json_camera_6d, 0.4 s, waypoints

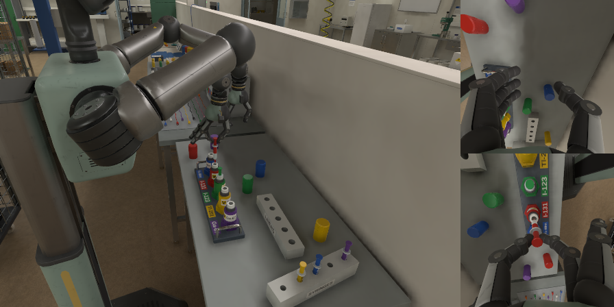R -60 -56 1089, -11 88 47, -96 2 -28, 6, tips 0 -14 145, 23 90 139, 0 10 146, -23 90 139. L 34 -155 1291, -2 87 50, 96 -13 26, 56, tips 0 38 145, 23 -36 147, 0 -36 147, -23 -36 147. Base. Camera 721, 2 -87 -49
{"right": {"position": [-0.060, -0.056, 1.089], "rotation": [0.252, 0.478, -0.841, -0.961, 0.023, -0.275], "gripper": 0.006, "thumb": [0.000, -0.014, 0.145], "index": [0.023, 0.090, 0.139], "middle": [0.000, 0.010, 0.146], "ring": [-0.023, 0.090, 0.139]}, "left": {"position": [0.034, -0.155, 1.291], "rotation": [-0.289, -0.478, 0.829, 0.957, -0.130, 0.258], "gripper": 0.056, "thumb": [0.000, 0.038, 0.145], "index": [0.023, -0.036, 0.147], "middle": [0.000, -0.036, 0.147], "ring": [-0.023, -0.036, 0.147]}, "base": [0.000, 0.000, 0.000]}

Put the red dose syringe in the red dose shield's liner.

{"right": {"position": [-0.060, -0.027, 1.105], "rotation": [0.251, 0.478, -0.842, -0.962, 0.024, -0.274], "gripper": 0.000, "thumb": [0.000, -0.003, 0.141], "index": [0.023, 0.090, 0.140], "middle": [0.000, -0.006, 0.139], "ring": [-0.023, 0.090, 0.140]}, "left": {"position": [0.033, -0.155, 1.291], "rotation": [-0.289, -0.479, 0.829, 0.957, -0.130, 0.258], "gripper": 0.056, "thumb": [0.000, 0.037, 0.145], "index": [0.023, -0.037, 0.147], "middle": [0.000, -0.036, 0.147], "ring": [-0.023, -0.036, 0.147]}, "base": [0.000, 0.000, 0.000]}
